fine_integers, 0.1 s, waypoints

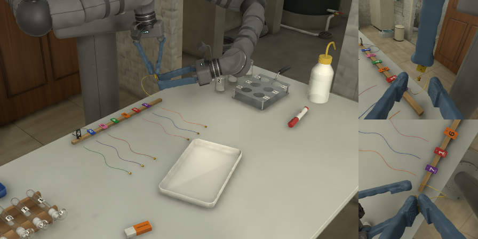R 331 117 127, 7 13 -99, -48 -86 -15, 0. L 341 143 85, -33 -90 -28, -94 34 0, 35. Camera 1590 -315 753, -79 33 -52, 37 93 2
33130,11731,12683,-29012,7599,-589,49,34106,14263,8474,11097,-15891,8396,3504

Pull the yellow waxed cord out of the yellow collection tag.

33097,11725,12654,-28976,7695,-514,0,33975,13669,8273,11023,-15976,8355,3504
